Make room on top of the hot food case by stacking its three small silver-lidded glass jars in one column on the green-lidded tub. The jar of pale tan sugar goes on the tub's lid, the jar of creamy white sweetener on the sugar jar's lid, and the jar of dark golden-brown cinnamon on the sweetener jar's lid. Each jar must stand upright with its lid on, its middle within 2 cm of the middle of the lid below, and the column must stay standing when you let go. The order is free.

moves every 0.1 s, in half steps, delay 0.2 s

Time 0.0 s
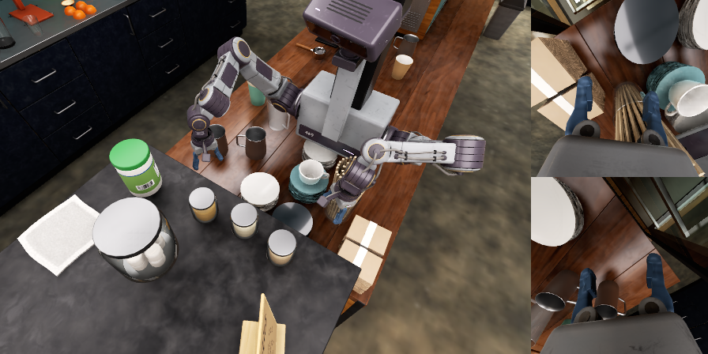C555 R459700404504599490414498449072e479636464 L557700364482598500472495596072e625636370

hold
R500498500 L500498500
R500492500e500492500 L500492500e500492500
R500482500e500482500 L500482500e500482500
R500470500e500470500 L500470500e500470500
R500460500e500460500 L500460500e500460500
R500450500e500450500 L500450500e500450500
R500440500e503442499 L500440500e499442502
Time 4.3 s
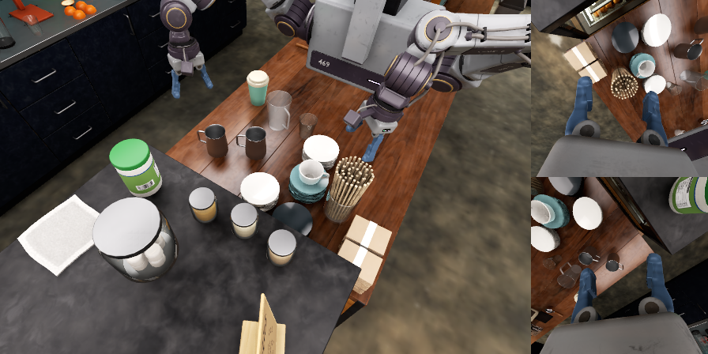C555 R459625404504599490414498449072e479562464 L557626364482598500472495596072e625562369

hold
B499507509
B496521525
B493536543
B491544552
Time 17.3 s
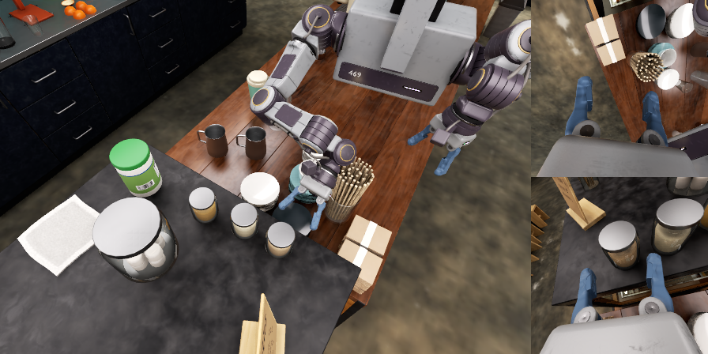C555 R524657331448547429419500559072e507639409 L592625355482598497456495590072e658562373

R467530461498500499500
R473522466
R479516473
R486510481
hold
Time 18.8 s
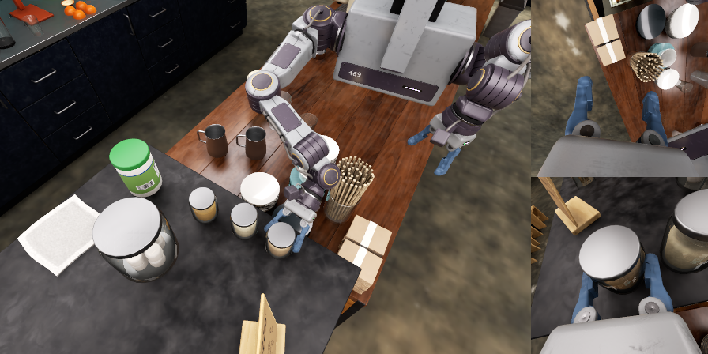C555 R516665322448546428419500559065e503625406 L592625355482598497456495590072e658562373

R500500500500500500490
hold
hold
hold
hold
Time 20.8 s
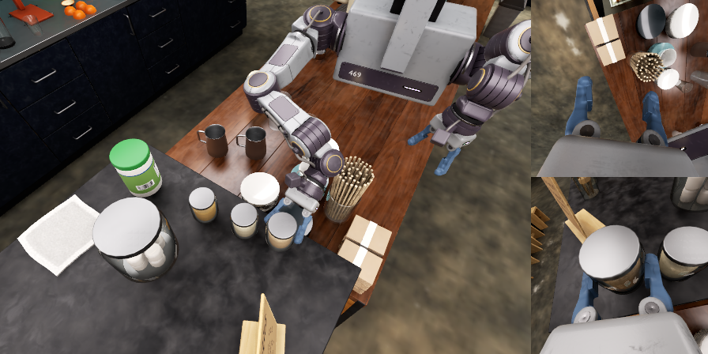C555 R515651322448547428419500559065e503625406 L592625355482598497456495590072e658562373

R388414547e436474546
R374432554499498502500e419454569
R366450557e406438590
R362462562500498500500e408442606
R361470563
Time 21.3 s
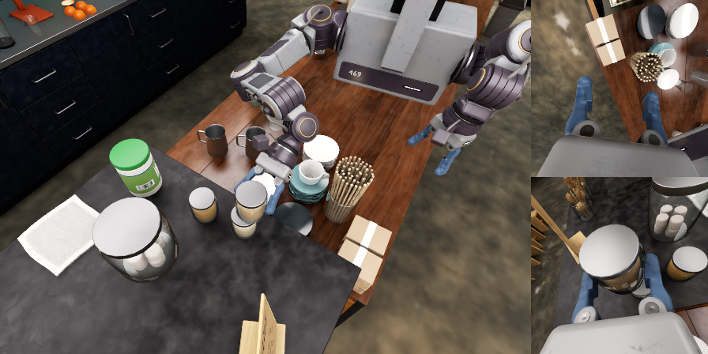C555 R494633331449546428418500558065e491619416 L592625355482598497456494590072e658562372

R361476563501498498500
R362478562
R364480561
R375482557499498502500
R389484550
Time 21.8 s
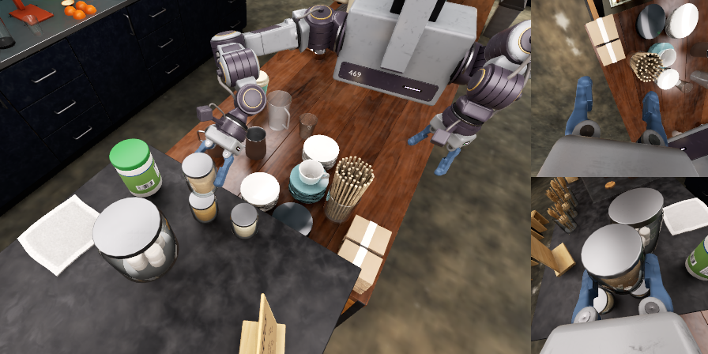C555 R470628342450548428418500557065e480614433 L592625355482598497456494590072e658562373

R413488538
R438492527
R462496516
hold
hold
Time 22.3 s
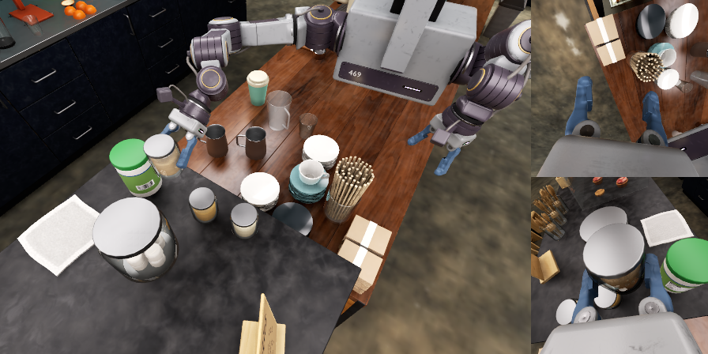C555 R451626351450547427417500556065e476612447 L592625355482598497456494590072e658562373

hold
hold
hold
hold
R489498506
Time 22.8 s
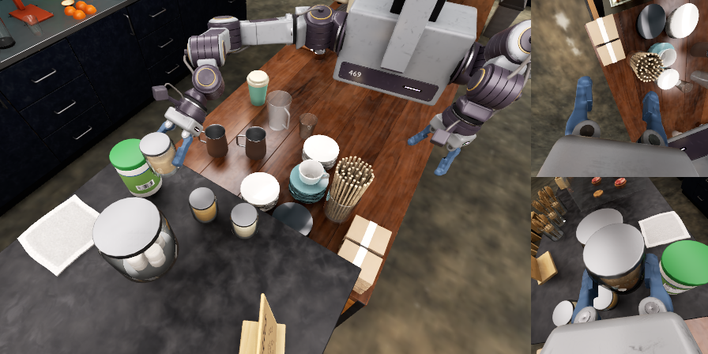C555 R450626351450547427417500556065e476612449 L592625355482598497456495590072e658562373

R477498514498502499500
R455498524498506499500
R435500535498510499500
R413500545500516500500
R397500555500520500500e499502528
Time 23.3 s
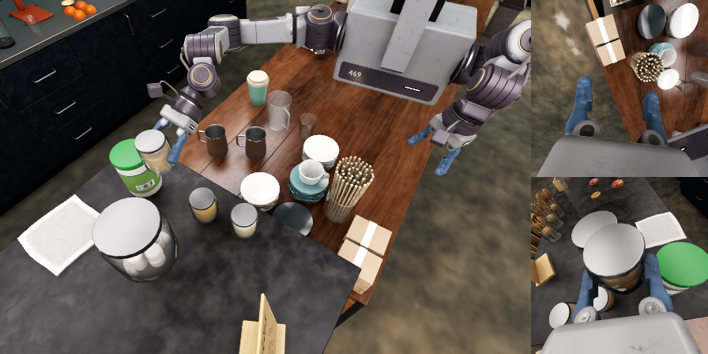C555 R446626353449547428418501558065e475611450 L592625355482598497456495590072e658562373

R397504555499518502500
R405510552499516502500
R428518540
R450524528
R474526515
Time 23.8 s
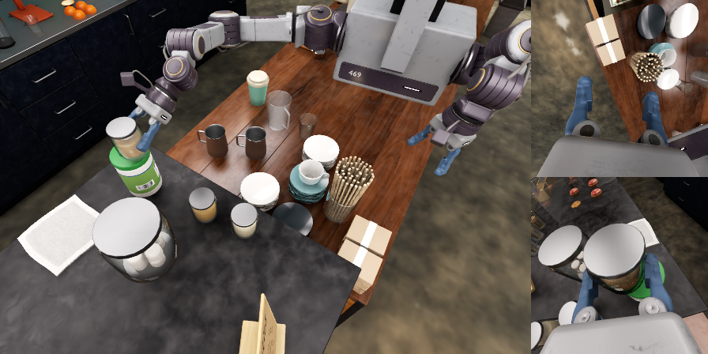C555 R426627364441547434425501567065e475612456 L592625355482598497456495590072e658562373

R486524507
R495518502
R498510499500500500510
R500504500
hold
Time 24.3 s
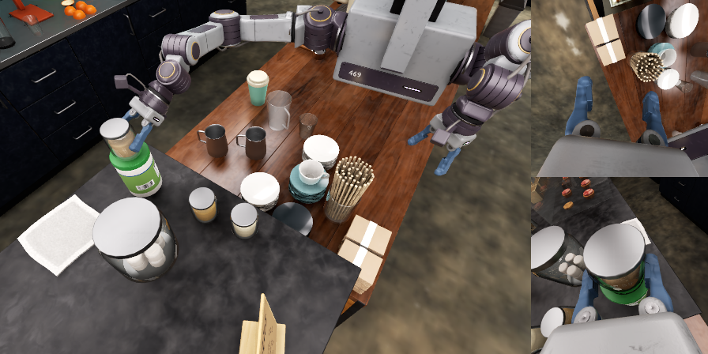C555 R423632366440546434426500567065e475612458 L592625355482598497456495590072e658562373

hold
hold
hold
R510500511
R524500526
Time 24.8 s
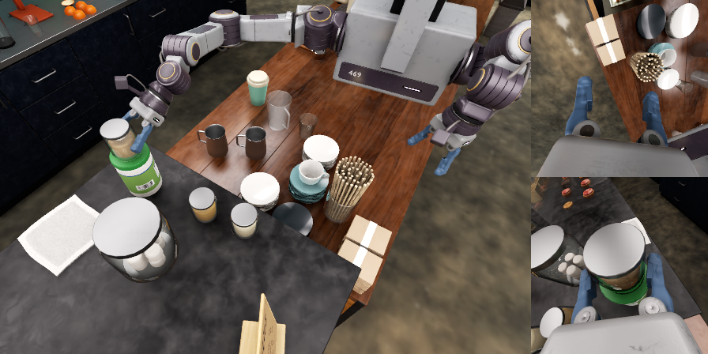C555 R423632366440546434426500567072e475612458 L592625355482598497456495590072e658562373

R546502544500498500500
R568504554500494500500
R597512543501488498500
R623520523501480498500
R639528496501472498500
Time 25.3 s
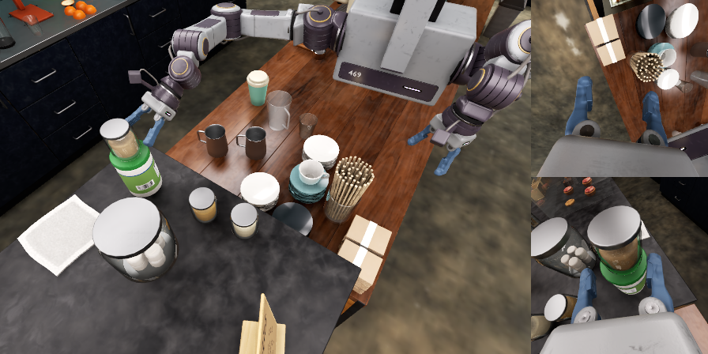C555 R430632372441546434425500566072e475611465 L592625355482598497456494590072e658562373

R648534475501466498500
R648536460501462498500
R649536449501460498500
R649536445500458500500
R649538443500458500500e496528455
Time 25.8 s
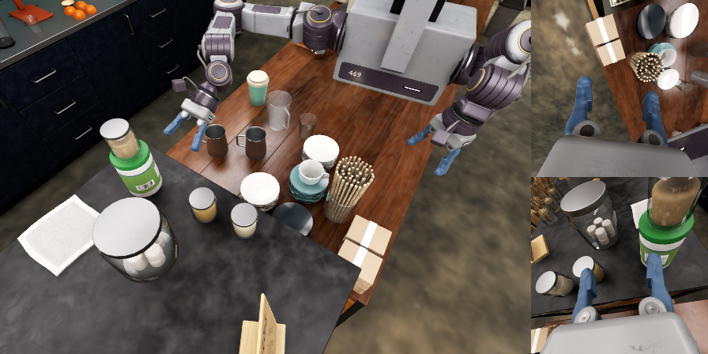C555 R456637370455547424414500551072e476610472 L592625355482598497456495590072e658562373

R648540442500460500500
R643542443500462500500
R630542441501468498500
R612542444501474498500
R583538451
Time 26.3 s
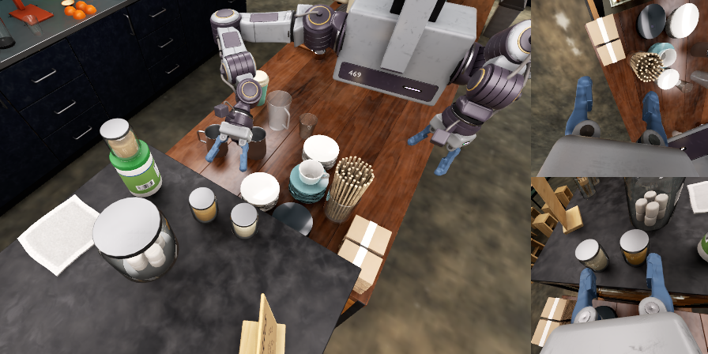C555 R484645359476547415404500527072e475615463 L592625355482598497456495590072e658562373

R554532462500490500500
R527522477
hold
R504504495
hold
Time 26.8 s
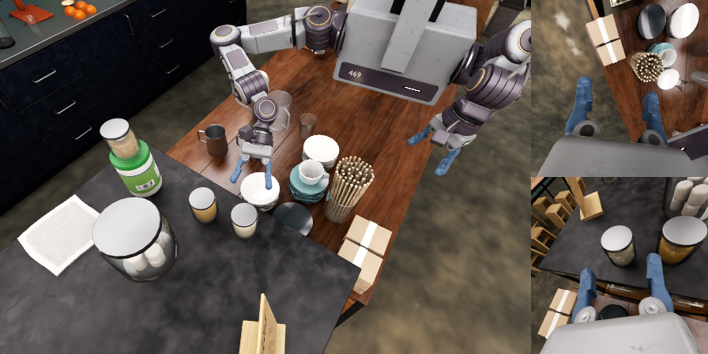C555 R497651350484547413402500518072e476621452 L592625355482598497456495590072e658562373

hold
hold
hold
R499510493
R496520483
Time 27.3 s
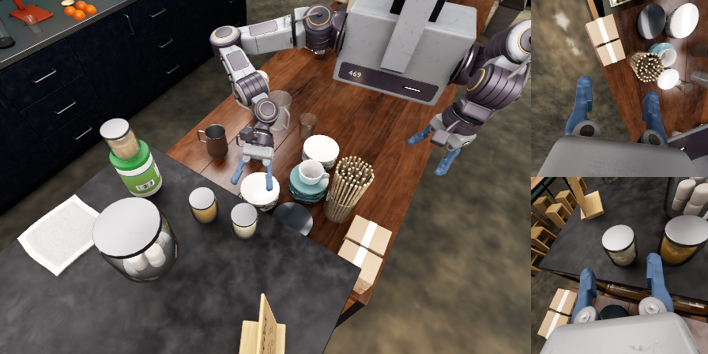C555 R498651350484547413402500518072e476621451 L592625355482598497456495590072e658562373

R494538469e508530482
R492548459e512534473
R492554448
R489552445
R490542448
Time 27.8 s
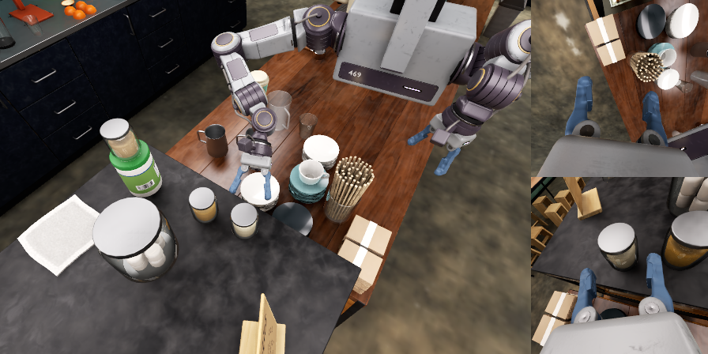C555 R497657345484547413402500518072e477624448 L592625355482598497456495590072e658562373

R492532453
R493524460
R495516467
R496510479
hold
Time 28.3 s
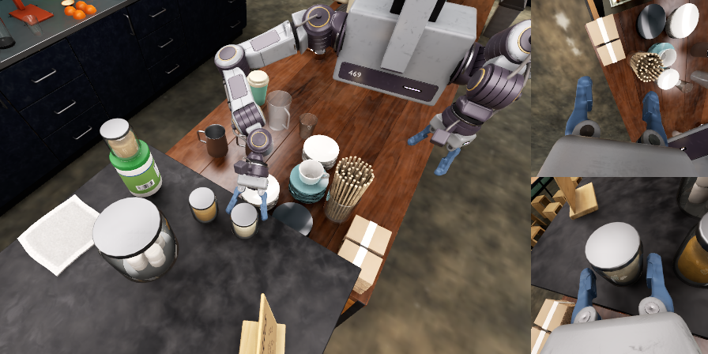C555 R495664336484547413402500518072e480629441 L592625355482598497456495590072e658562373

hold
hold
hold
R500500500500500500460
R500500500500500500460
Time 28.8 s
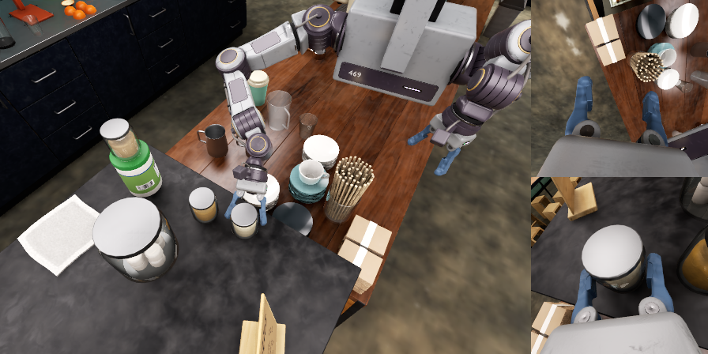C555 R495665334484547413402500518072e481630438 L592625355482598497456495590072e658562373

R500500500500500500460
hold
R500500500500500500460
R500500500500500500490
R500500500500500500490
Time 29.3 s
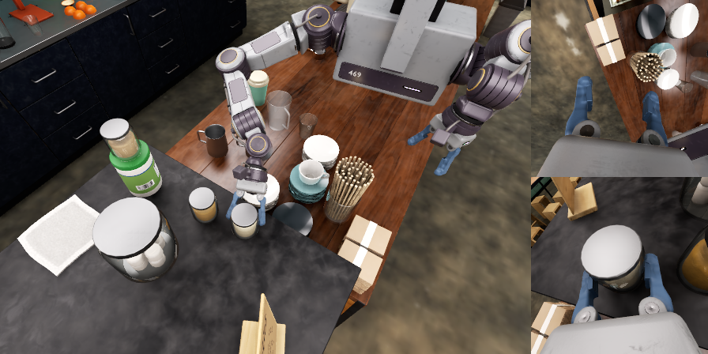C555 R495665334484547413402500518064e481630438 L592625355482598497456495590072e658562373

R500500500500500500490
hold
hold
hold
hold
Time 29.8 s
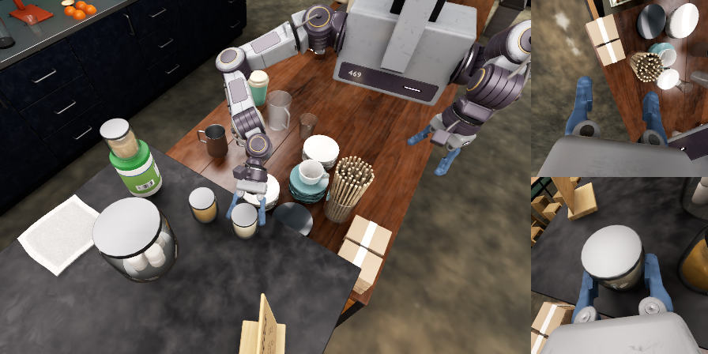C555 R495665334484547413402500518064e481630438 L592625355482598497456495590072e658562373

R500486500
R498470499
R490440502498504499500
R480416506498506499500
R464394513500512500500
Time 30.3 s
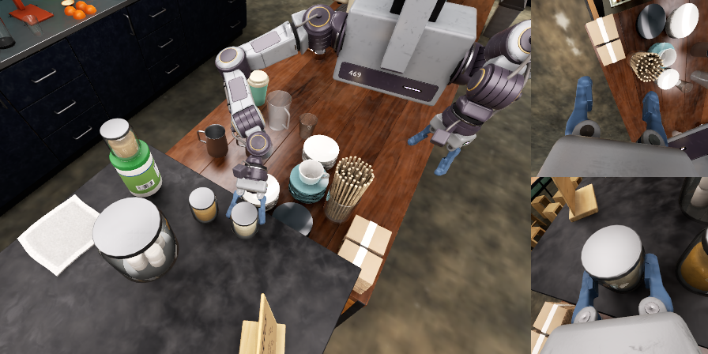C555 R495663334484547413402500518064e481629438 L592625355482598497456495590072e658562373

R449378517500516500500e486454507
R436370522500522500500
R425368526500526500500
R417370529500528500500
R409374532500530500500
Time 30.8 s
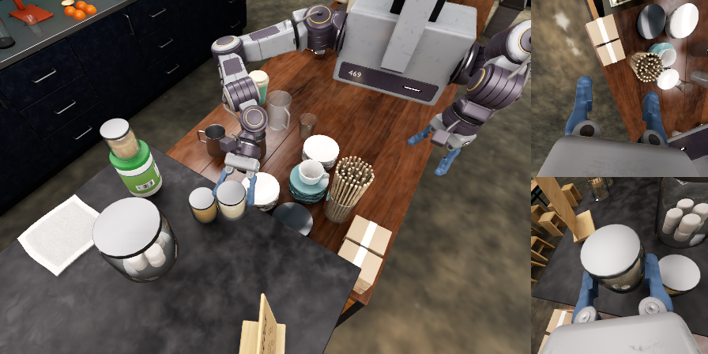C555 R487642337477547415404500527064e479621440 L592625355482598497456494590072e658562373

R401382535500530500500
R394390539500532500500
R386402542500530500500
R382412544500528500500
R388428542500524500500
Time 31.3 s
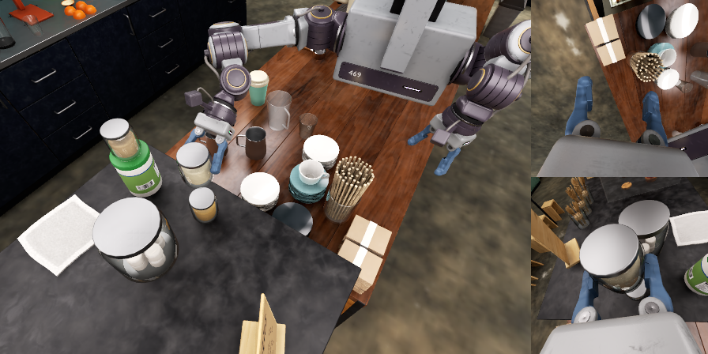C555 R468620343461547421411500545064e477611440 L592625355482598497456495590072e658562373

R398442538500518500500
R419458530500512500500
R440472522499508502500
R463484514
hold
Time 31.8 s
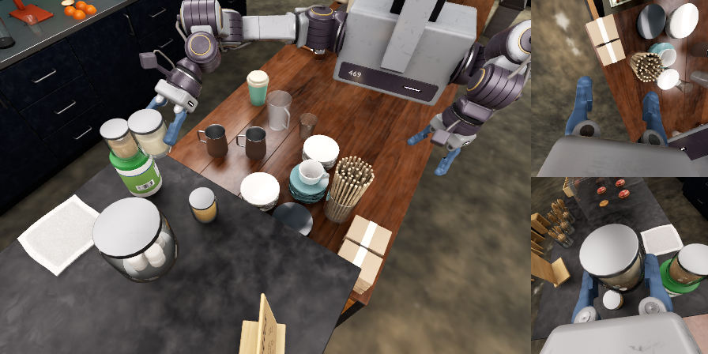C555 R449607351451547427417500556064e477604442 L592625355482598497456495590072e658562373

R492496503
hold
hold
hold
hold
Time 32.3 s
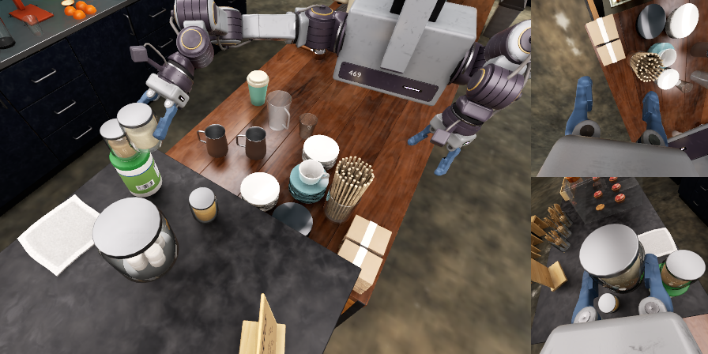C555 R446606352449547427418500557064e477603443 L592625355482598497456495590072e658562373

R490498507498502499500
R479498513498504499500
R458498525500506500500
R444498534500510500500
R423498545500514500500
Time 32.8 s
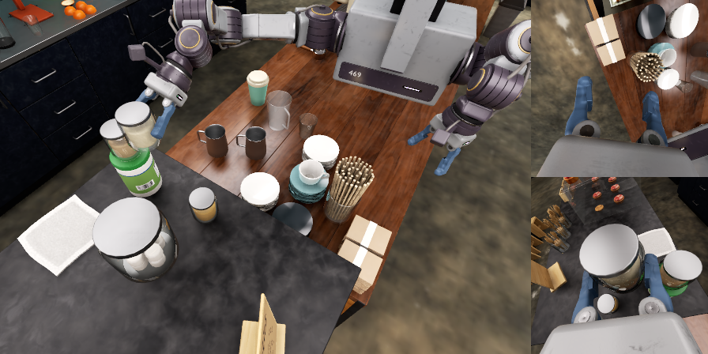C555 R444606353449547428419501558064e477603444 L592625355482598497456495590072e658562373

R411500555501518498500
R411506555500516500500
R418510552500514500500
R439518539
R460524526
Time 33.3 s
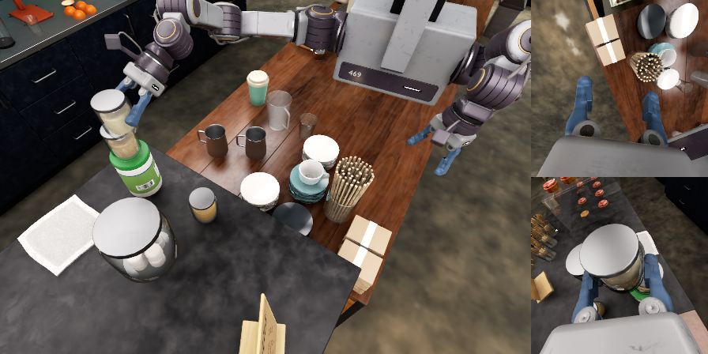C555 R429606362443547433424501565064e476603448 L592625355482598497456495590072e658562373

R478526515
R490524507
R497518501
R500510500500500500510
hold
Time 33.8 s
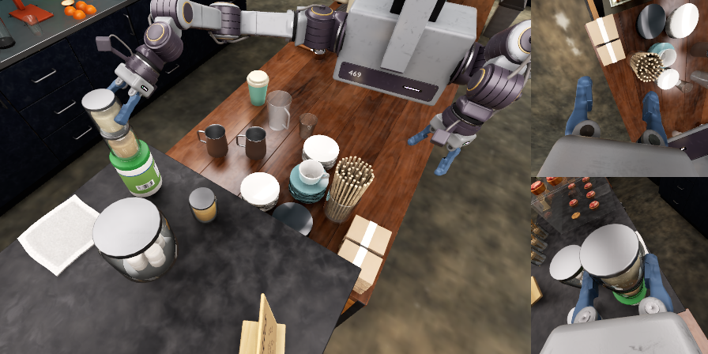C555 R423611366441547435426501567064e475605453 L592625355482598497456495590072e658562373

hold
hold
hold
hold
R510500511
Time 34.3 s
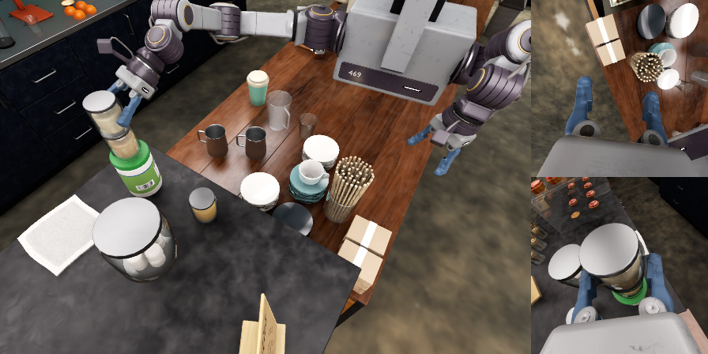C555 R423612367441547435426501567072e475605453 L592625355482598497456495590072e658562373

R522500525
R544504543500498500500
R565512555500496500500
R591532546499490502500
R610554528497484501500
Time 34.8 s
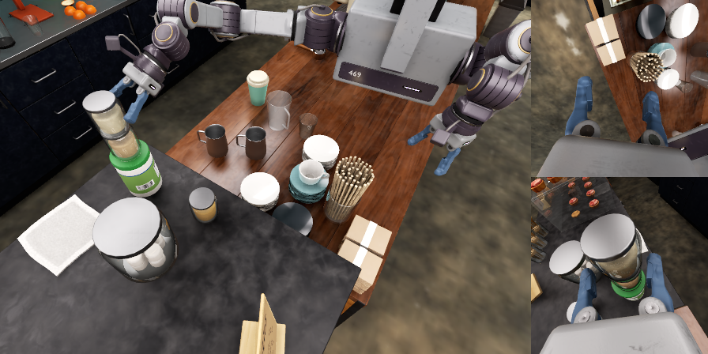C555 R428612372441547434426501567072e475606460 L592625355482598497456494590072e658562373

R621576503497478501500
R625588483497474503500
R623596469497470503500
R621598459495468502500
R618602456495468502500
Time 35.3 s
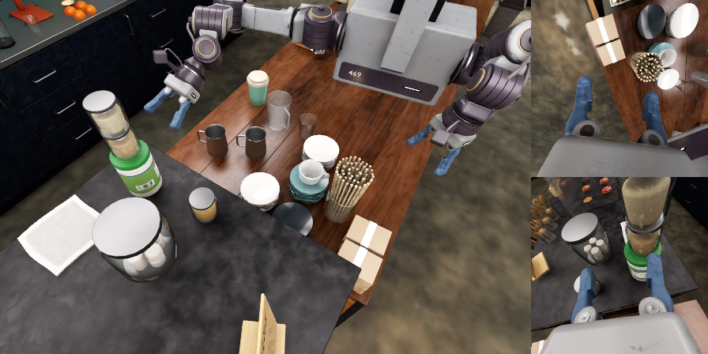C555 R447623373447544427419500559072e476607470 L592625355482598497456494590072e658562373

R614602454495470502500
R603598454496474500500
R587592455496480500500
R562574459e498536460
R539556467e497532466
